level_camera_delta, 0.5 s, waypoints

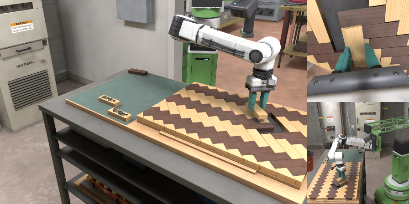R 383 518 974, -1 100 1, -98 0 -17, 34. Base. Camera 618, -1 45 89, 100 2 0

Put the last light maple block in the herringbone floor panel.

R561513475500508500492 B500500500
